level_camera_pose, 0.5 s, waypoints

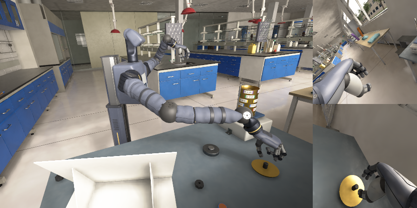R 467 494 546, 9 99 -5, 87 -10 -48, 36, tips 15 22 124, 24 72 125, 6 72 125, -10 40 66, -21 39 60. L 241 147 1387, 26 97 2, -96 26 -10, 24, tips 15 -27 124, 21 -66 126, 4 -66 125, -13 -67 122, -27 -69 109. Base. Camera 574, -2 38 93, 100 5 0
R617623387509599495587490452036t500500500i500500500m500500500r500500500l500500500 L560537597526597502404526490024t500500500i500500500m500500500r500500500l500500500 B500500500

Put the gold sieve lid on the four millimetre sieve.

R617637387509599496587490452036i500500501r500500499 Lt500501500m500501500l500499500
